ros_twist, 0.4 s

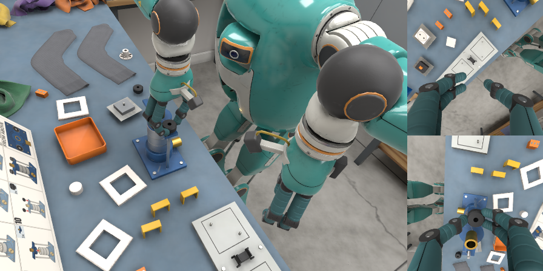R 383 154 176, 0 0 -100, 97 25 0, 22, tips 0 -20 145, 12 19 146, -12 19 146. L 314 425 242, 0 0 -100, -72 -70 1, 30, tips 0 24 145, 12 -24 147, -12 -24 147. Base. Camera 560 542 629, -38 -55 -75, -88 45 12

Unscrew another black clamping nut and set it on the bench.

right_twist: {linear: {x: 0.003, y: -0.001, z: 0.000}, angular: {x: 0.00, y: 0.02, z: 2.07}}
right_gripper: {position: 0.007}
right_thumb: {thumb_x: 0.000, thumb_y: 0.006, thumb_z: -0.005}
right_index: {index_x: 0.000, index_y: -0.005, index_z: -0.005}
right_middle: {middle_x: 0.000, middle_y: -0.008, middle_z: -0.003}
left_twist: {linear: {x: 0.000, y: 0.000, z: 0.000}, angular: {x: 0.00, y: 0.00, z: 0.00}}
left_gripper: {position: 0.031}
left_thumb: {thumb_x: 0.000, thumb_y: 0.000, thumb_z: 0.000}
left_index: {index_x: 0.000, index_y: 0.000, index_z: 0.000}
left_middle: {middle_x: 0.000, middle_y: 0.000, middle_z: 0.000}
cmd_vel: {linear: {x: 0.000, y: 0.000}, angular: {z: 0.000}}
